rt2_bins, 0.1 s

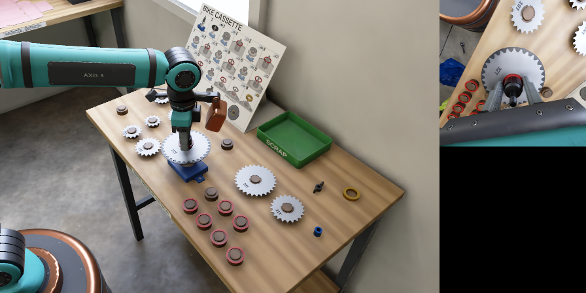R 581 -274 110, -1 0 -100, 77 64 0, 41. Base. Camera 97 -847 789, 54 49 -69, 68 -73 0

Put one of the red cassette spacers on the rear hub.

0 128 128 127 128 128 128 182 128 128 128
